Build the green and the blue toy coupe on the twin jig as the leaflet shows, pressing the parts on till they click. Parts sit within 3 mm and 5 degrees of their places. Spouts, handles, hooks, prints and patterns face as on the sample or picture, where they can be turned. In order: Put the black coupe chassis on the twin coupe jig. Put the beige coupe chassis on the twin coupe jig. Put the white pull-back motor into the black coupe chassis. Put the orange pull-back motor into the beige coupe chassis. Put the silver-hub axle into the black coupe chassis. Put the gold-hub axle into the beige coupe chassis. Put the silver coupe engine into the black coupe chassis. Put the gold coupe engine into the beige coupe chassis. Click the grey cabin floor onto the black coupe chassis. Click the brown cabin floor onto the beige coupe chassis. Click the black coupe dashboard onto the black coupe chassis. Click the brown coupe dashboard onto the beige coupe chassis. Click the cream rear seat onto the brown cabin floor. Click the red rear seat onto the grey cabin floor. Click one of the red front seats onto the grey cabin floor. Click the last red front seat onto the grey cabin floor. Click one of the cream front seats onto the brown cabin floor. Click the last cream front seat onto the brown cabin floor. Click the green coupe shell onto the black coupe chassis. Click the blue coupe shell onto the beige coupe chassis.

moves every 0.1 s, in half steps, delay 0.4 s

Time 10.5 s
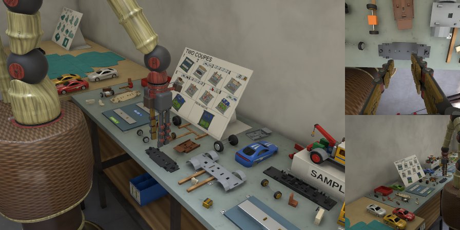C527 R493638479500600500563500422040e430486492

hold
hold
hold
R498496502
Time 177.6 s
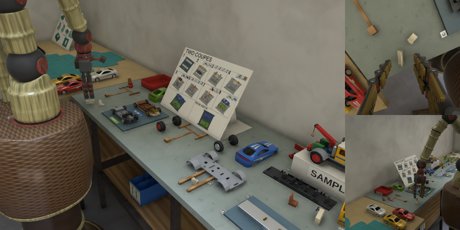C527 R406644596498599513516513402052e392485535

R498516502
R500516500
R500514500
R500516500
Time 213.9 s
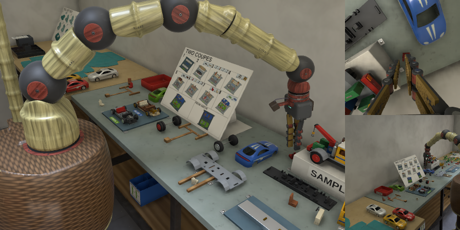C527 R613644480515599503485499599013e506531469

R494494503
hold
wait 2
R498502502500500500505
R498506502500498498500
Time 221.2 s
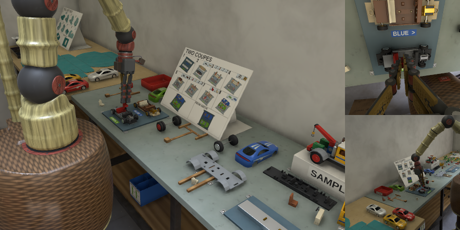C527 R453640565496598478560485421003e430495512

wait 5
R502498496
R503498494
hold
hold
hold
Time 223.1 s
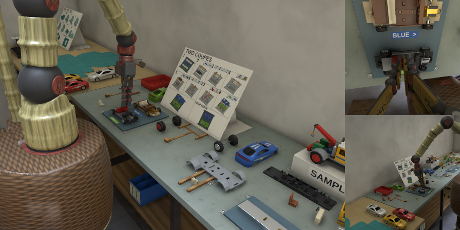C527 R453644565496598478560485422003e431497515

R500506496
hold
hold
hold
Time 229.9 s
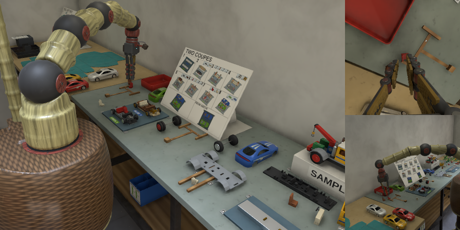C527 R450646655495599486466485407018e432550564

R499520492
R499518494
R499514494
R499508494
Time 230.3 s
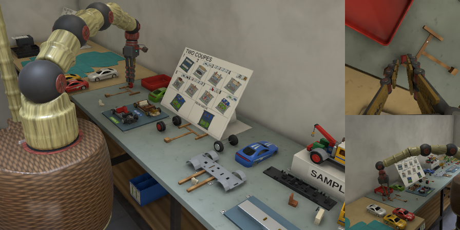C527 R449649654496599486466485407018e432551564

R499502494
hold
hold
hold
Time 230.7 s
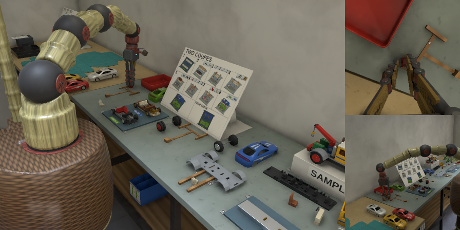C527 R449653654496599486466485407018e432552564

R498494496500500500482
hold
hold
hold
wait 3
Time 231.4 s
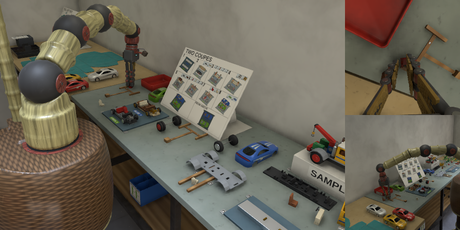C527 R449654654496599486466485407018e431552564

hold
hold
hold
hold
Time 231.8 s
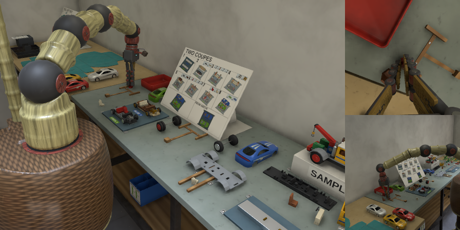C527 R449654654496599486466485407005e431552564

hold
hold
hold
R500488496
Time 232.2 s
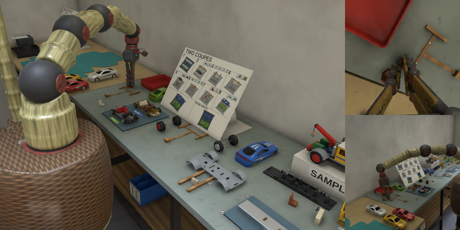C527 R449654654496599486466485407004e431552564

R500478496
R499452494
R498430486500498500500
R498414468500494500500
R498418443500490500500
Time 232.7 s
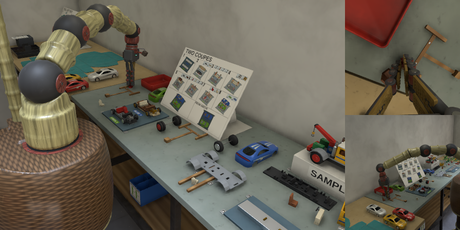C527 R449653654496599486466485407004e431552564

R499440419500482500500
R499466401500478500500
R497486383498470500500
R497492367498462500500
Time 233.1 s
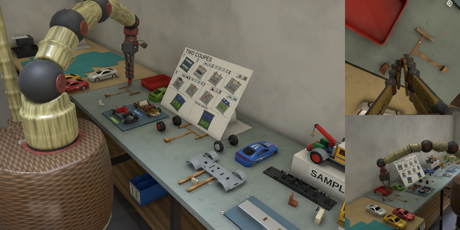C527 R449640650496599486468486406004e431542561

R497494355498454500500
R497496351498448502500
R497496353498446502500
R499498353498446500500
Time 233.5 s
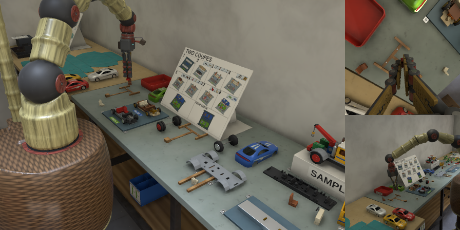C527 R448634630499599486485486402004e429521548

R499496355498450500500
R497496353498452500500
R498498361498458500500
R497504371498466500500
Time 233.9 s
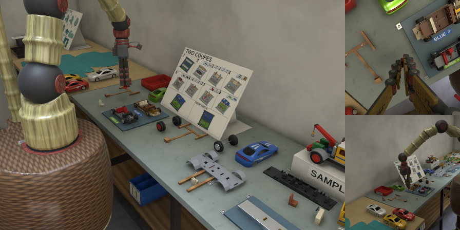C527 R448634601503599487520487403004e426504530

R498516397498476500500
R499532425498484500500
R499536458498492500500
R500528480
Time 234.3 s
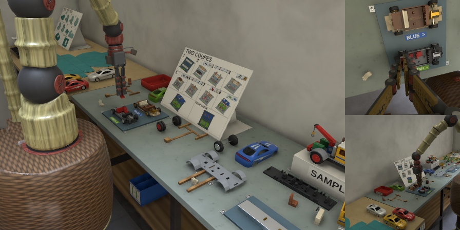C527 R447635573508599489549486414004e423492510

R501512494
R500502496500500500500
hold
hold
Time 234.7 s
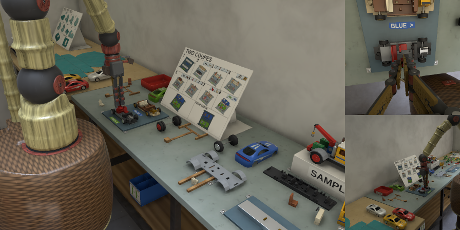C527 R447641560509599488558486420004e422490504

hold
hold
hold
hold
hold
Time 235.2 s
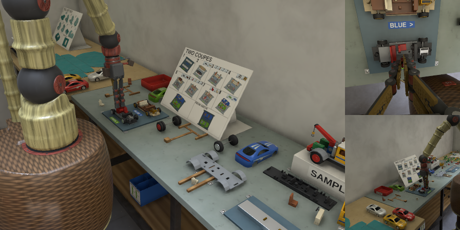C527 R447642559509599488558485420004e423491505

hold
R498498500
hold
hold
R500496498
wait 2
R500502498
R500506498500498500500
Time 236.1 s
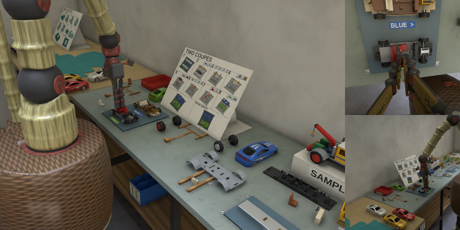C527 R447642560509599488558485420004e423491505

R498512498
R498514498500498498500
R498514496
R500512496
R500510498
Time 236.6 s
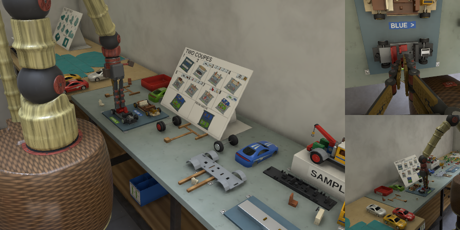C527 R447643560509599488558485420004e423492506

R500510498
R498508498
hold
R500502496
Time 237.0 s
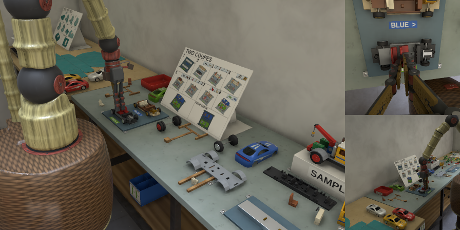C527 R447647560509599488559485420004e423493508

hold
hold
R500504496
R498508496
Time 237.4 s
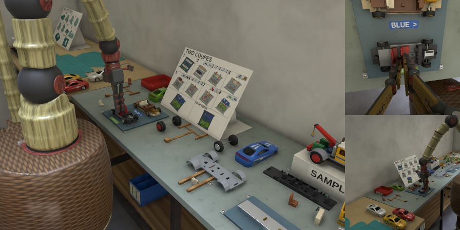C527 R447648560510599488558485420004e424494509

R498512496
R499516494
hold
R499516494
R501512494
R501510494
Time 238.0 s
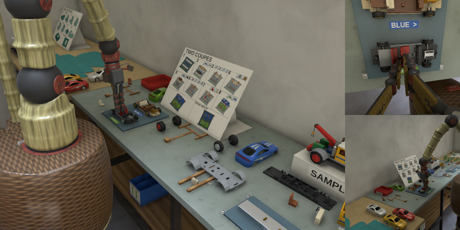C527 R447648560510599488558485420004e424495509

R500504496
R500500496
R500498496
R500496496
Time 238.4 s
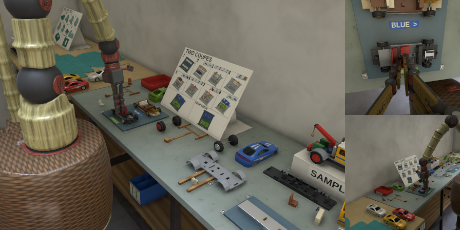C527 R447649560510599488558485420004e424495510

hold
hold
R500496496500498500510
R500496496500498500507
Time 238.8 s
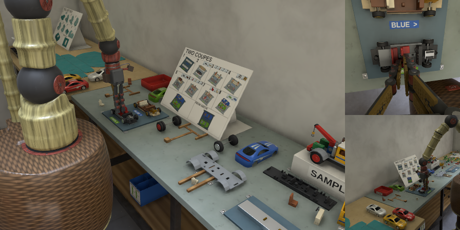C527 R447649560510599488558485420004e424495509

hold
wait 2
R500496498500500500500
R498492500
R498486500
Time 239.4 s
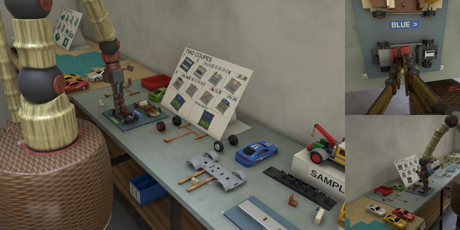C527 R447649560510599489559485420006e424494509

R498472500
R496454500
R489444511500496500500
R477448524500494500500
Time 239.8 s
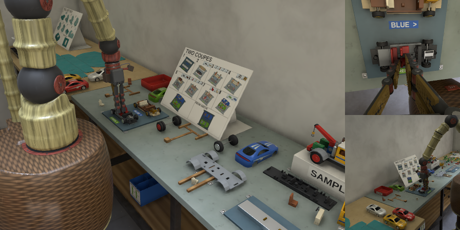C527 R447648560510599488559485421013e424494509

R461466546500488502500
R442482566500484502500
R428494580500478502500
R419498589500476500500
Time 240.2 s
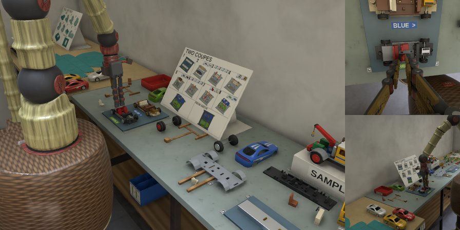C527 R445640561510599489560485422013e422491504

R419500587500476500500
R424504584502478502500
R438512569502482502500
R456526551502486502500
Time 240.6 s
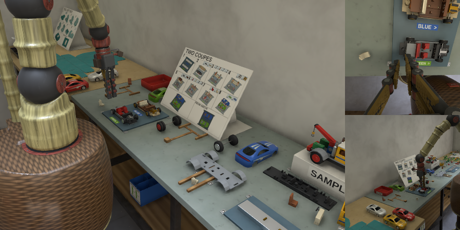C527 R433637576511599489569485429013e417491509

R472530531502492502500
R486524515502496502500
R496510504
R498502498
